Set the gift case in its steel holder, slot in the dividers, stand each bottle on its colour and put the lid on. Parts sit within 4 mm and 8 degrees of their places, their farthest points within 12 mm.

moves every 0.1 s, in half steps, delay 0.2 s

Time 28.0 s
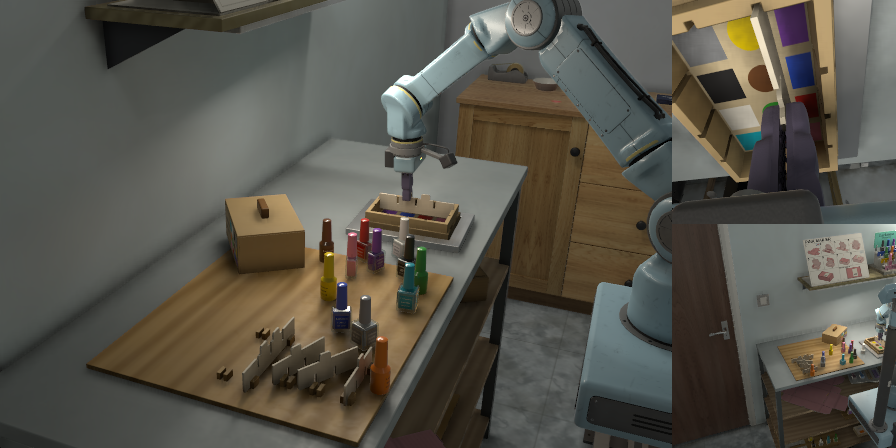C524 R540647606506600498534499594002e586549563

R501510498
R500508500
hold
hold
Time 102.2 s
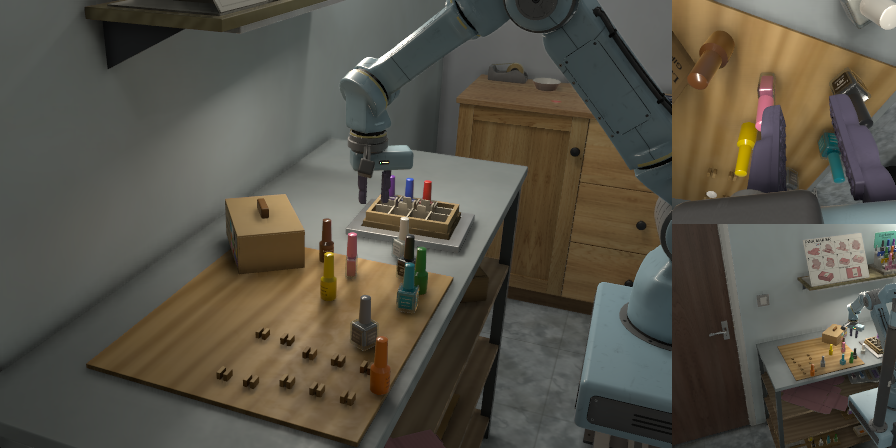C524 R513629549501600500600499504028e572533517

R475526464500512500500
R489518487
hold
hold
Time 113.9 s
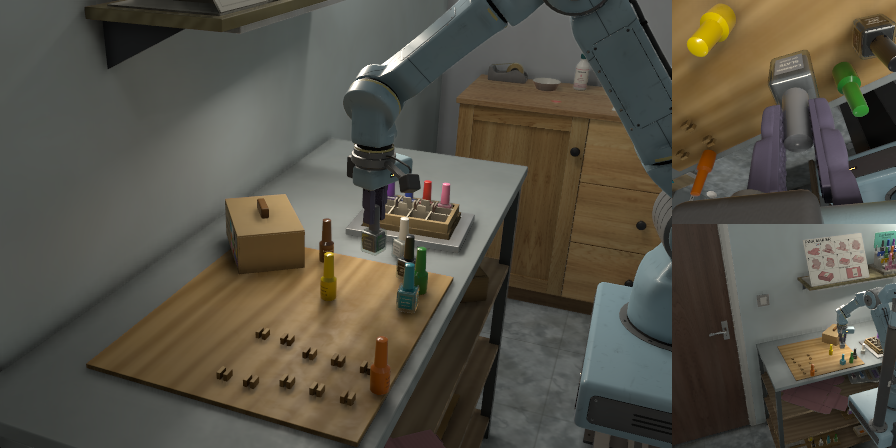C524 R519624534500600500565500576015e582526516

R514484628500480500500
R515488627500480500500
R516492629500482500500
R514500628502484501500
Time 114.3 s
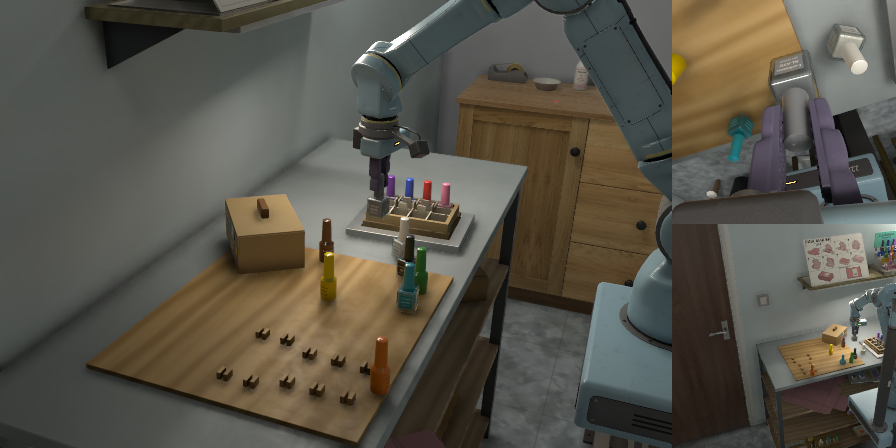C524 R523620565501600500551500586015e583529529

R515514620502486501500
R512528607500490500500
R509538573
R504542536
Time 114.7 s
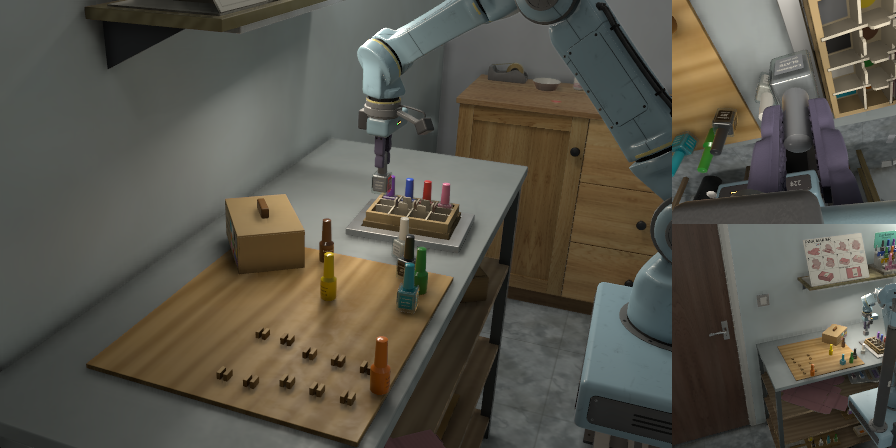C524 R525622588501600500543500590015e582537544

R501526511
hold
hold
hold
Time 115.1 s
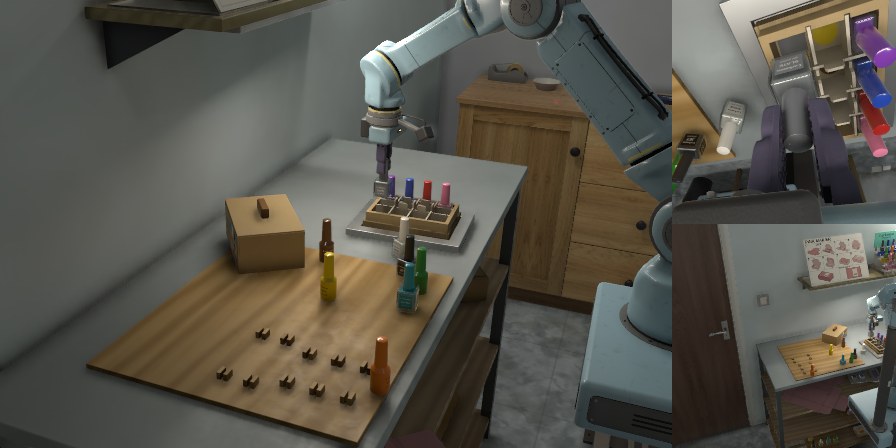C524 R526628595501600500542500591015e580541548

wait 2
R500508500
R498518499
R498528499
R500532500500498500500
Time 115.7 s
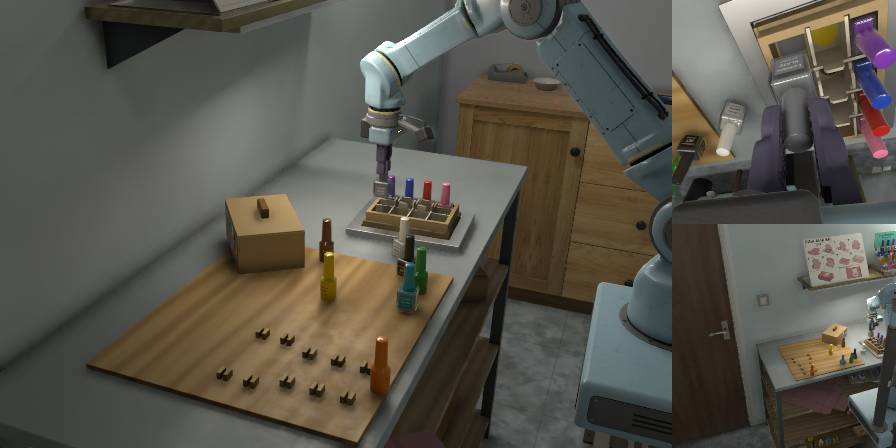C524 R526630595501600500542500591015e580541549

R502538501
R500538500
R500534500
R500528500
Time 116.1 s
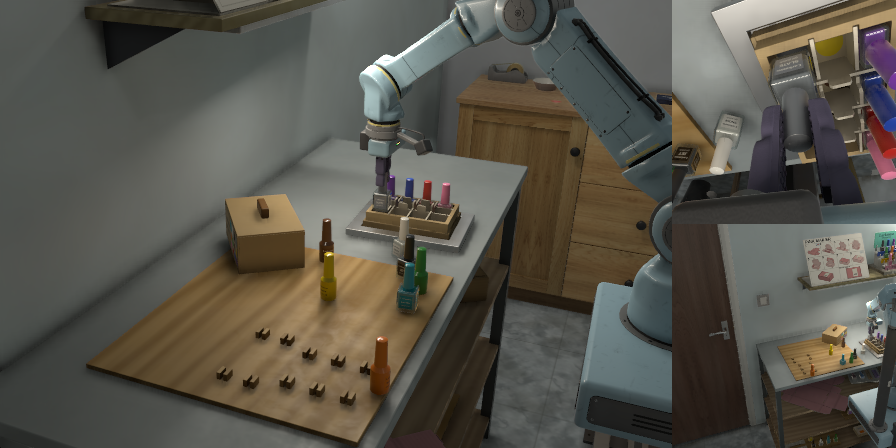C524 R526637595501600500541500591015e578544550

R500520500
R500514500
hold
R500502500
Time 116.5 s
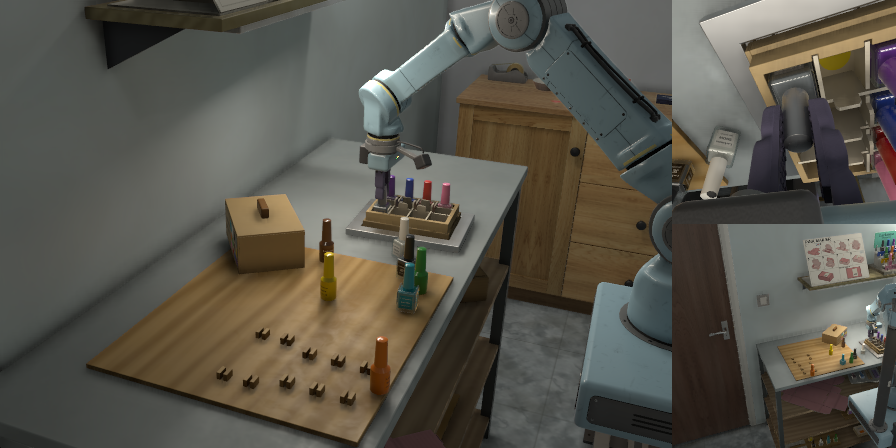C524 R526642595501600500541500591015e577546552

hold
hold
R500500500500500500510
R500500500500500500507
hold
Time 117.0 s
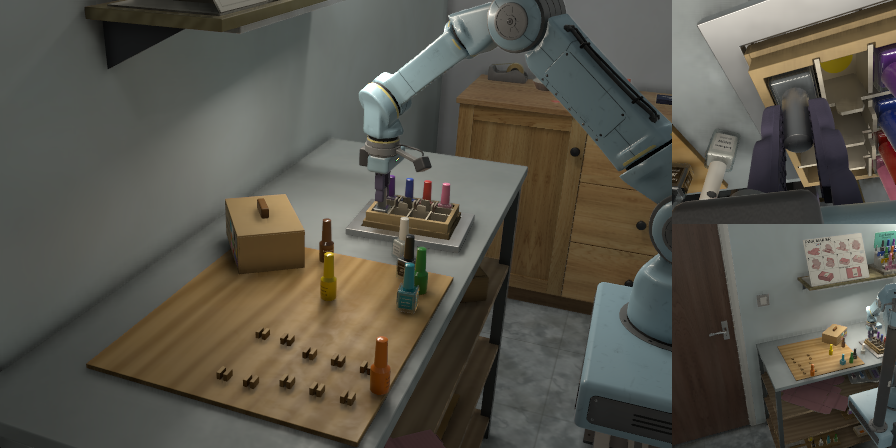C524 R526643595500600500541500591018e577546552

hold
hold
hold
R501466498
R500434494
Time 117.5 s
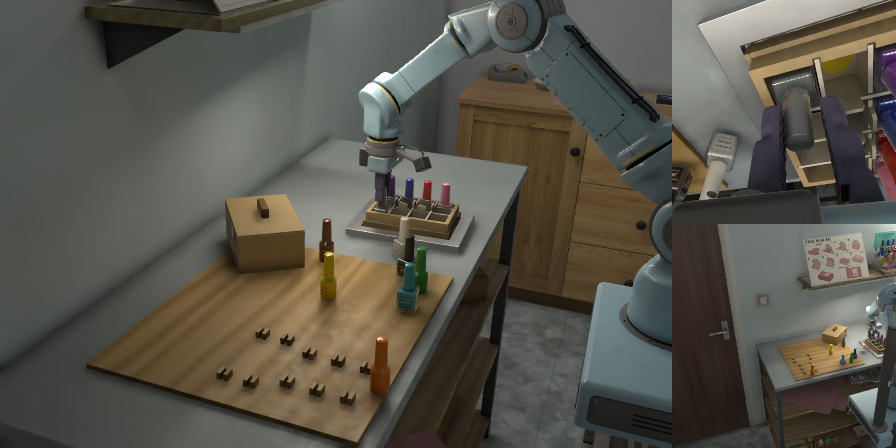C524 R526643595500600500541500591023e577546552

R502432478499502502500
R503452457500504500505
R511468424500510500500
R514476398500516500500
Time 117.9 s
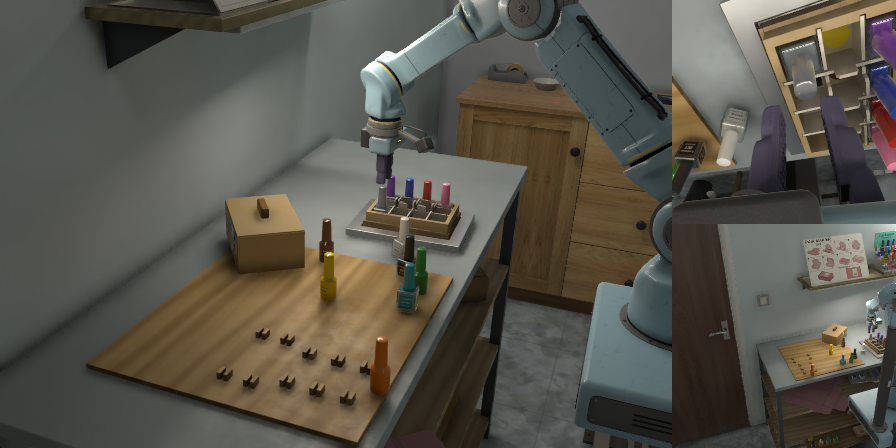C524 R527630591500600500543500591023e580539546

R517486386500520500500
R515494384501522498500
R515498384501522498500
R515502386498522499500
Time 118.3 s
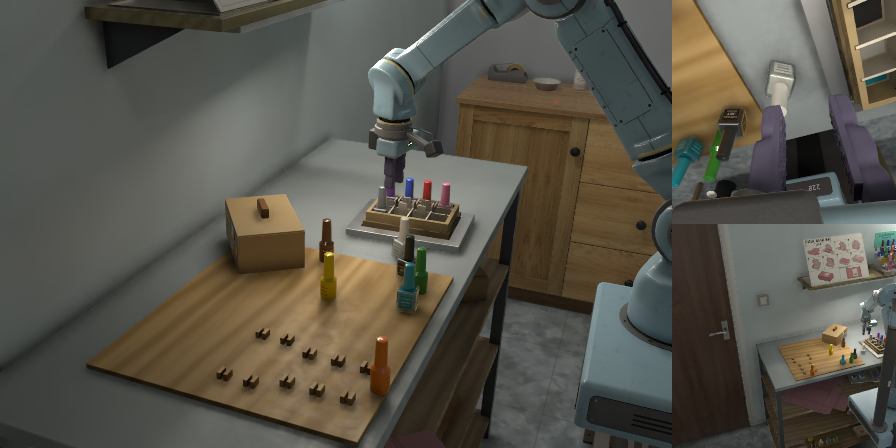C524 R530627567500600500555500584028e584528531

R515510392498520499500
R513518406501514498500
R510524432500508500500
R507526460
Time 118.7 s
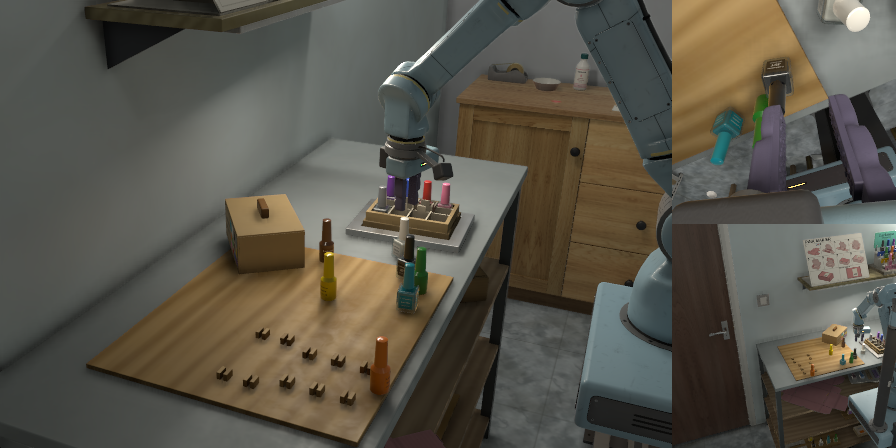C524 R533630542500600500567499575028e587523518

R502518484
R499508496
hold
hold
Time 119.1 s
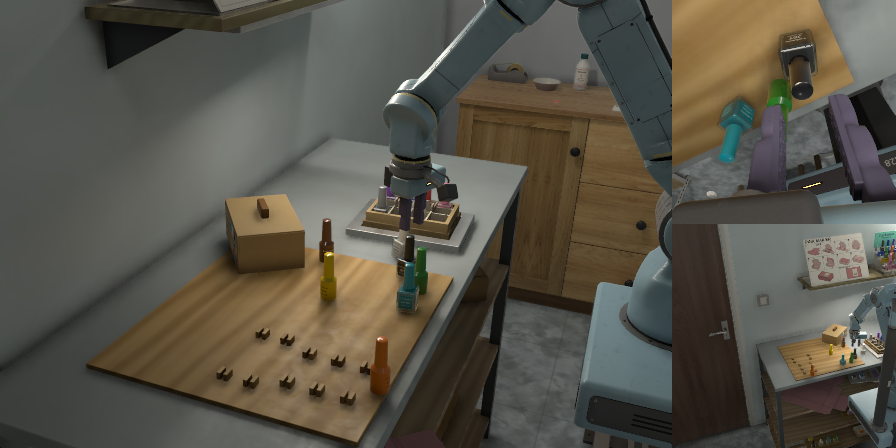C524 R534633539500600500567500574028e586524517

R500500500
hold
R500506500
R500520500
R502536501
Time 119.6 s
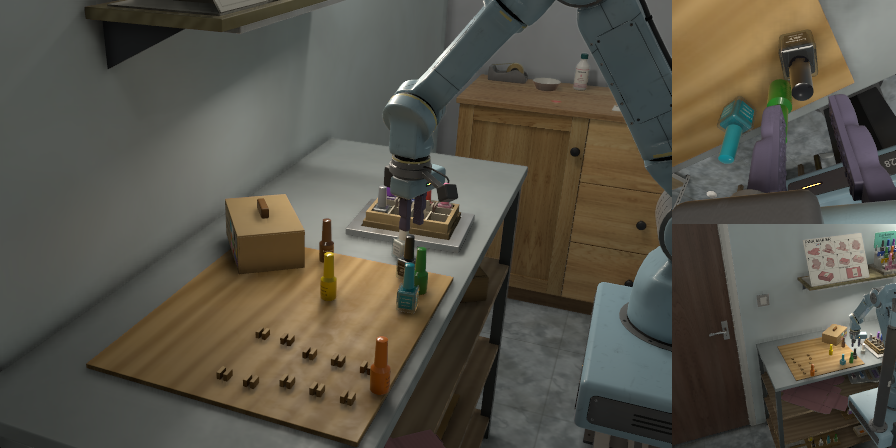C524 R534633539500600500567500574028e585524517

R501546502
R503542503
R503530505
R503516503
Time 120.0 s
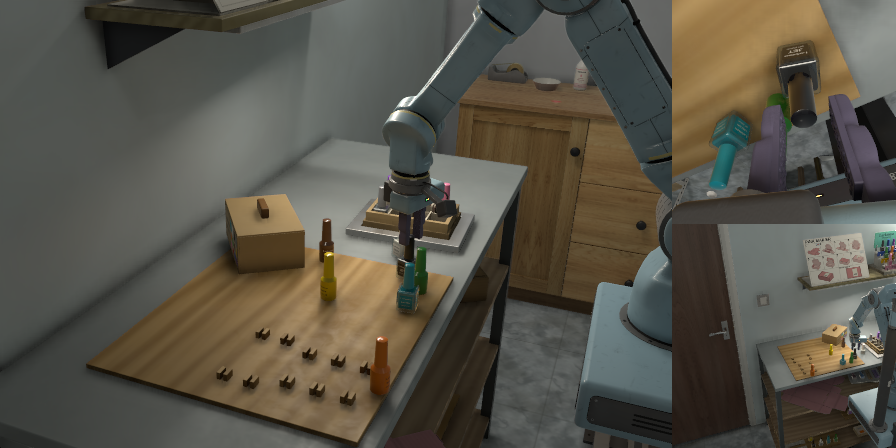C524 R534642539500600500567500574028e580527519

hold
R502500501
R500498500501500498472
R500500500
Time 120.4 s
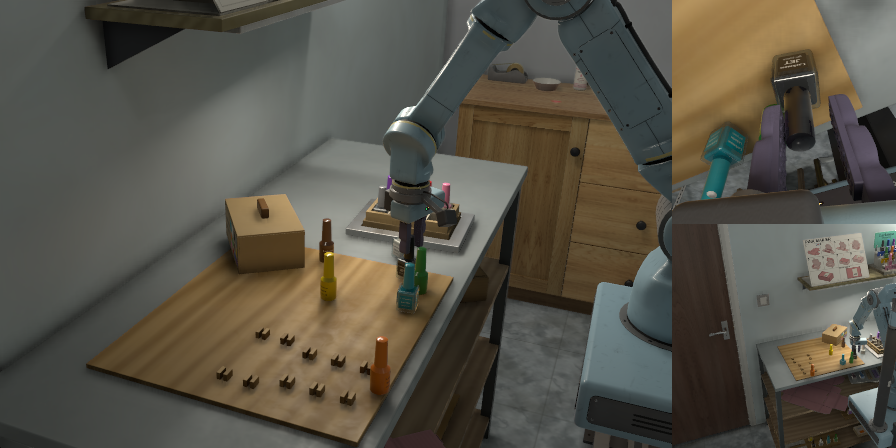C524 R535644540500600500567500574028e579528520

R500500500500500500500
hold
hold
hold
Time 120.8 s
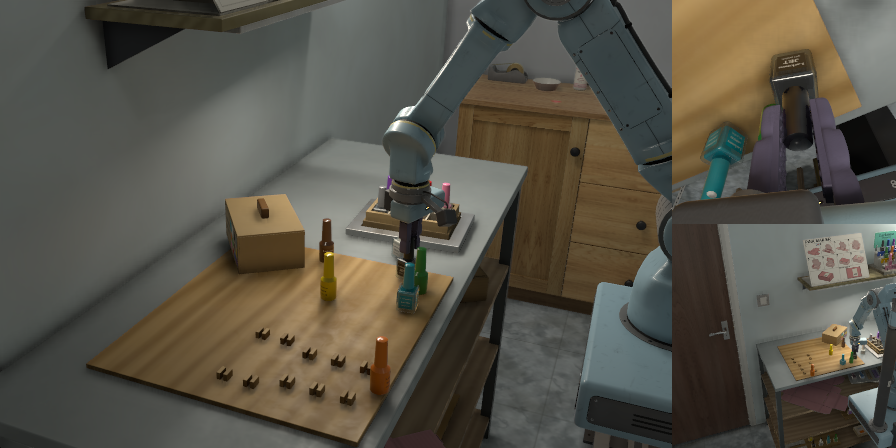C524 R535644540501600500567500574016e579528520

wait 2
R500474500
R499446504
R500416516
R501406535500496500500
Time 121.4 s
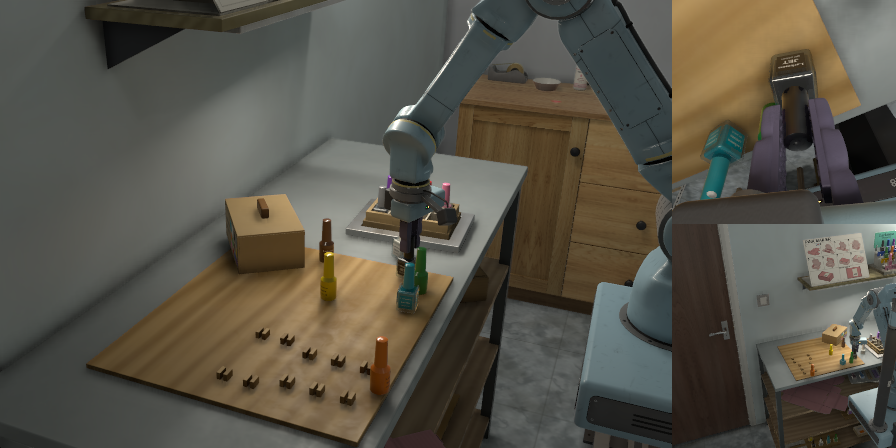C524 R535640540500600500567500574015e583526519

R503414565500488500500
R503436588500482500500
R500468604500476500500
R502490613500470500500
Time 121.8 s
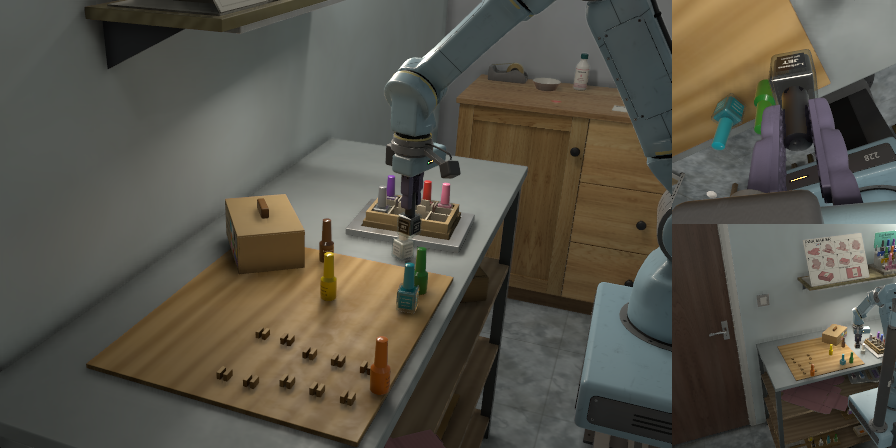C524 R535622550500600500563500578015e591521521

R502508615500468500500
R503516611500470500500
R503524602500476500500
R502530590500482500500
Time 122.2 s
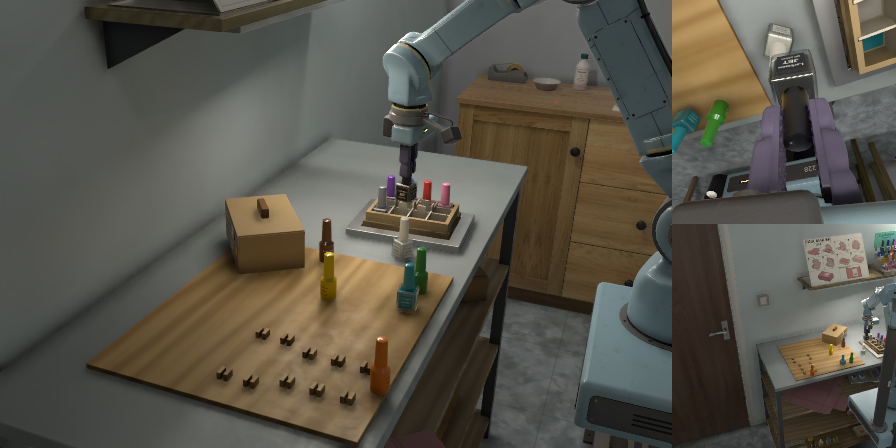C524 R535621577501600500542500591015e589527535

R501534565502488501500
R501532535
R501518513
R499506502
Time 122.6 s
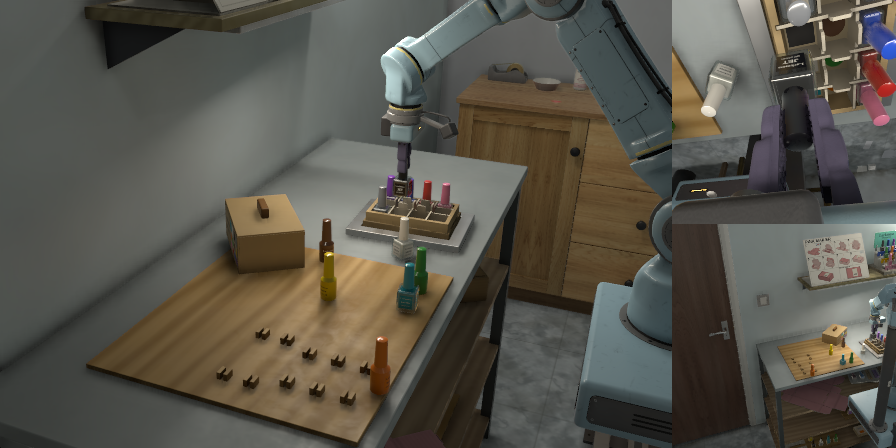C524 R536628591501600500533500594015e586534545

hold
R500500500
R500502500
R500508500498498499500
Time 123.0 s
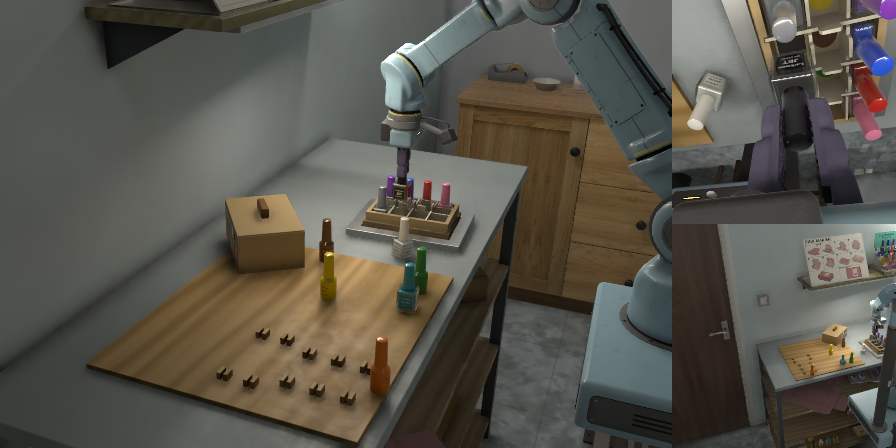C524 R536628592501600500533499594015e586534545

R500518500
R499526502
R500532500
R500536500
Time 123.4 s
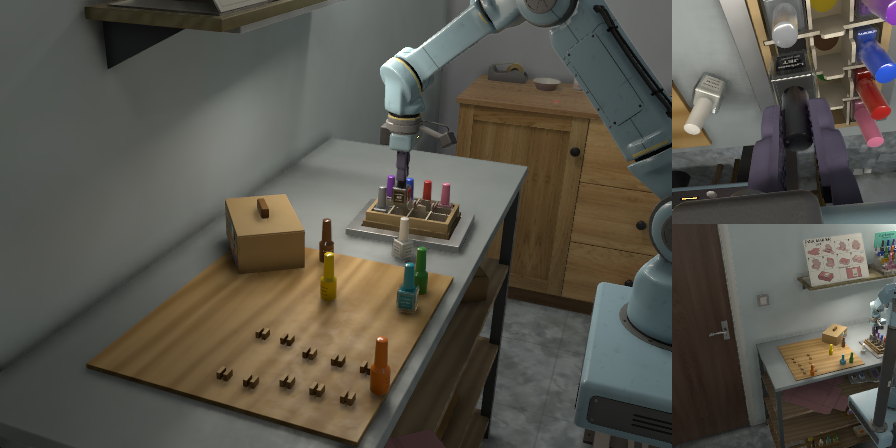C524 R536633592501600499532500595015e585536547

R500540500
R500536500
R500528500
R500520500
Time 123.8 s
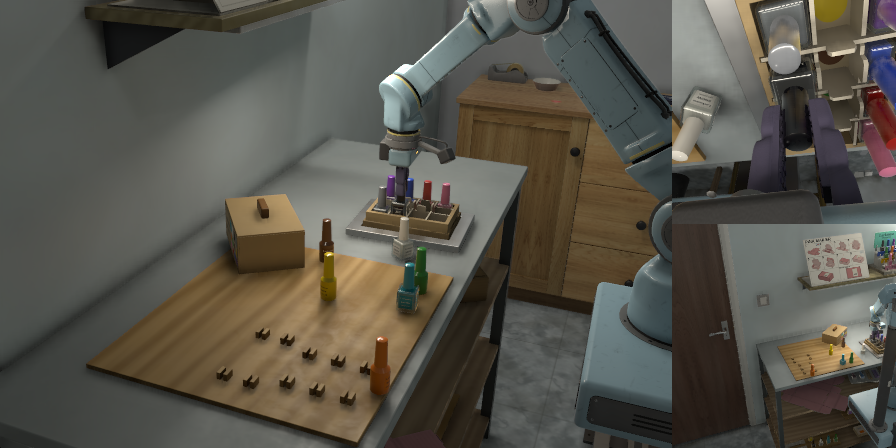C524 R536640592501600500532500595015e582539549

R500514500
hold
hold
R501502498500500500510
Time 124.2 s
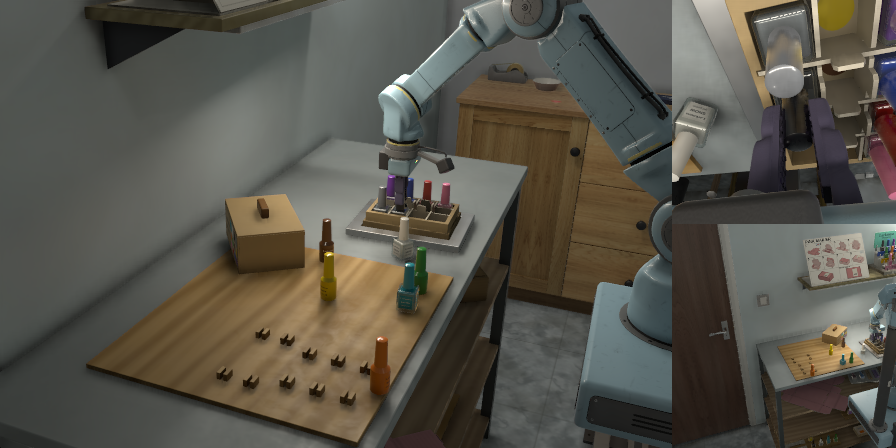C524 R536643592501600500532500595015e581541550

R500502500500500500507
R500500500
hold
hold
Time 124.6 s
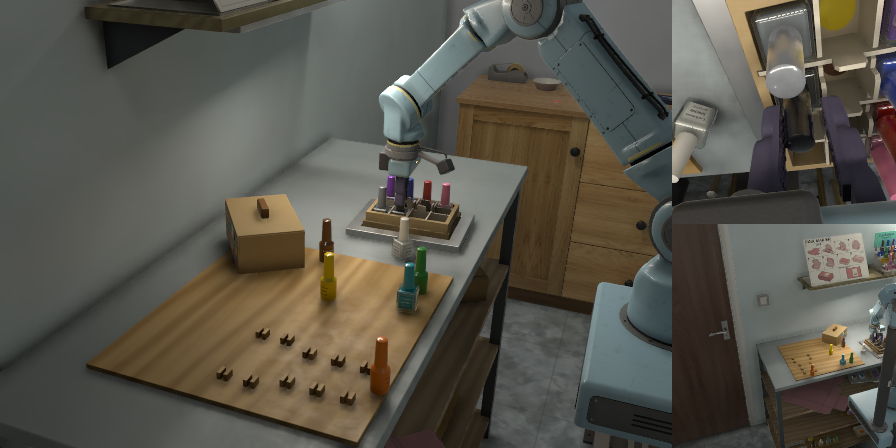C524 R536643592501600500532500595023e581541550

hold
R500464500
R500434494500500500505
R497434474500508500500
R494460453500520500500
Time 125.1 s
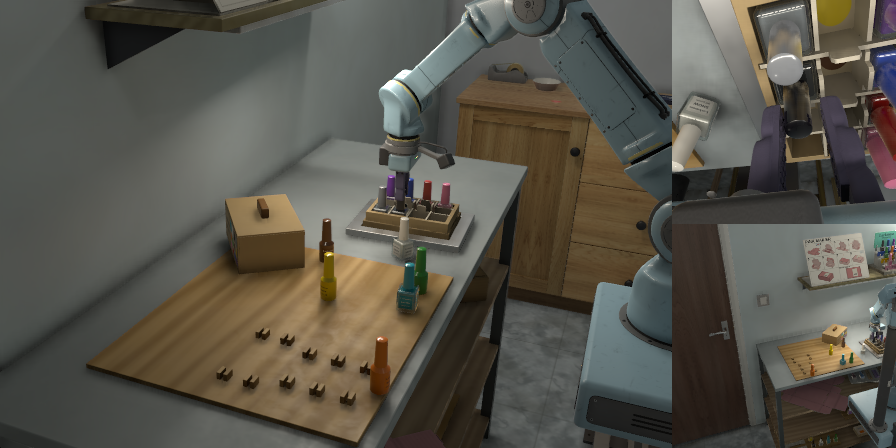C524 R536634591501600500533500594027e584537547

R492480429500540500500
R495492414500560500500
R491504411500564500500
R492512417500556500500
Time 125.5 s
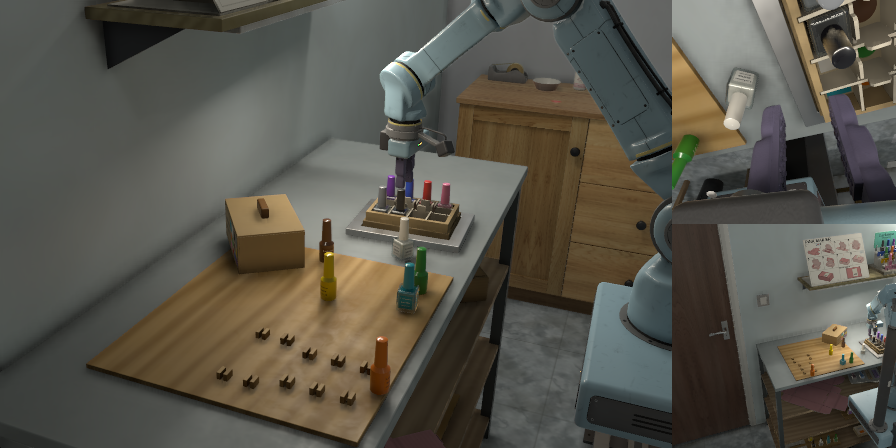C524 R534630575500600500563500578028e584531536

R496520439500536500500
R498526462501518498500
R498520483
hold
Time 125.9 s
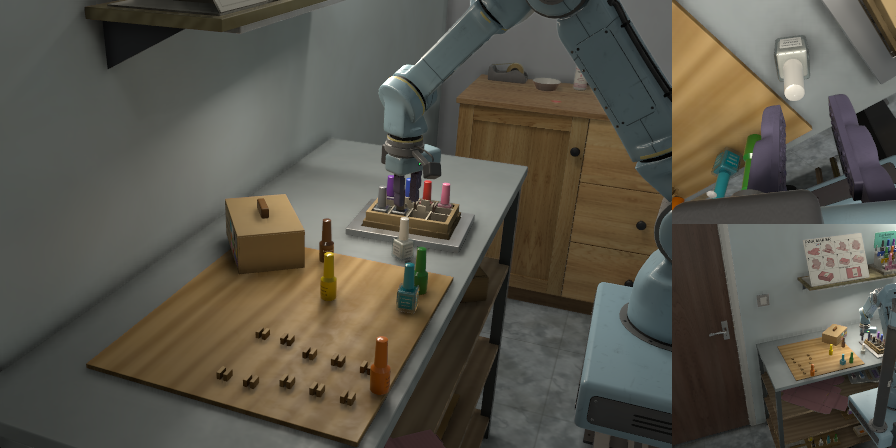C524 R534635563501600500579499561028e581529527

hold
hold
R500512500
R500526500
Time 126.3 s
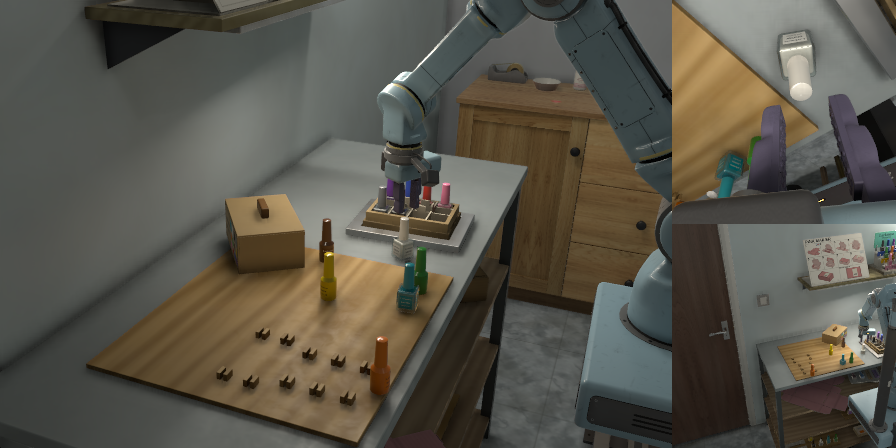C524 R533635563501600500579499561028e581529527

R499542502
R501548502
R505538504
R505522504
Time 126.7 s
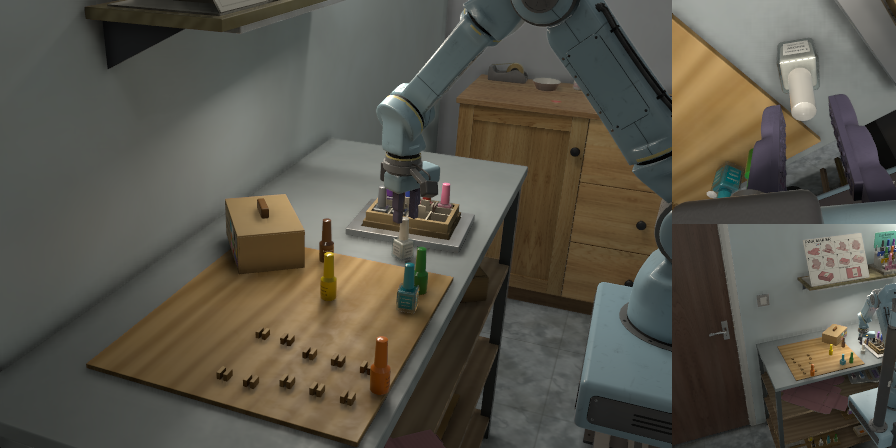C524 R534644563501600500579499561028e577533530

R503508503
hold
hold
R500500500500500500472
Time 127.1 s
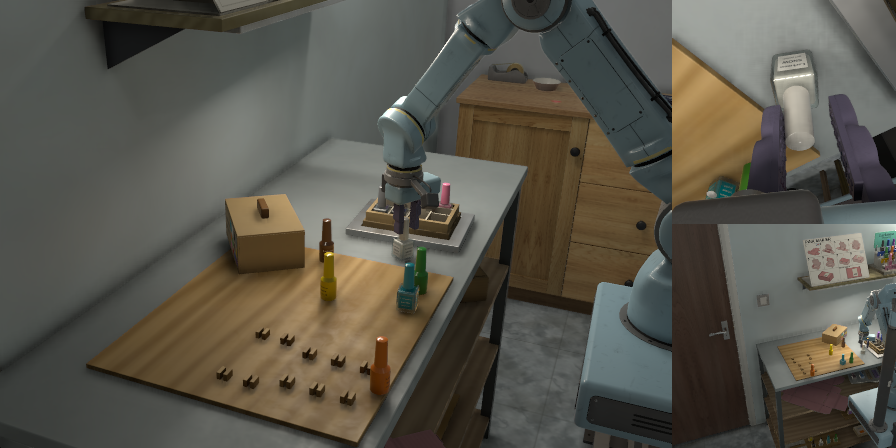C524 R534646564501600500579499561028e576534531

hold
hold
hold
hold
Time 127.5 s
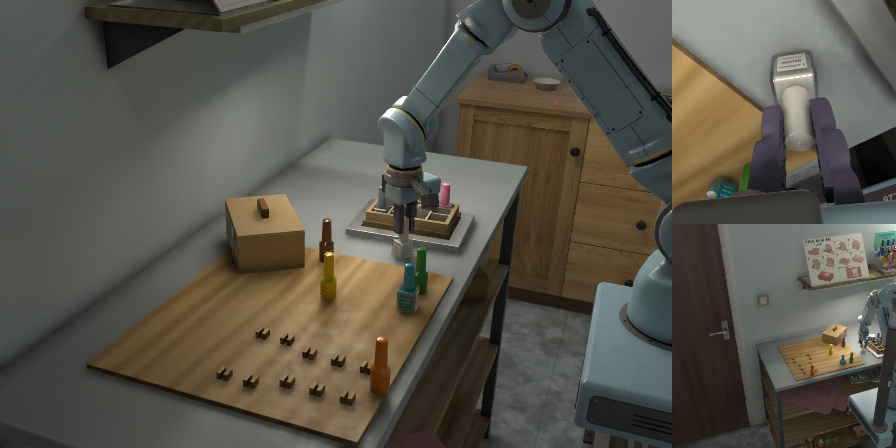C524 R534646564501600500579499561016e576534531

hold
R500474500
R501446504
R507416519499492502500
R516406533500482500500
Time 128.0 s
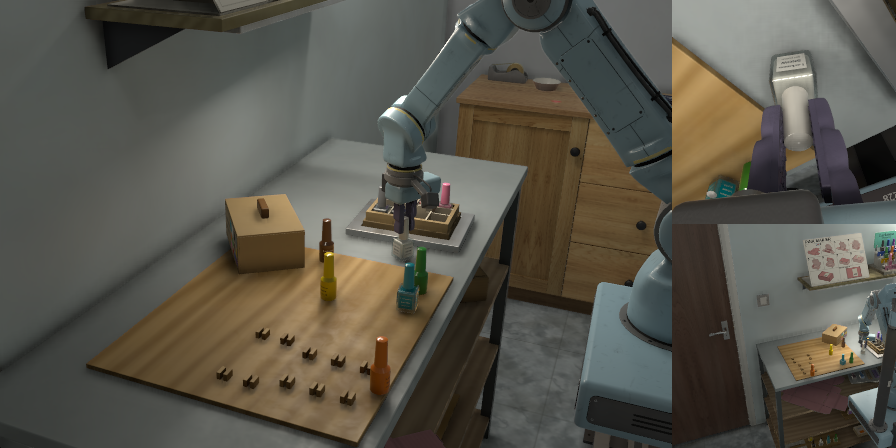C524 R534640564501600500579499561015e579532529

R523410552500466500500
R527428561500450500500
R530450571500440500500
R530470571500438500500
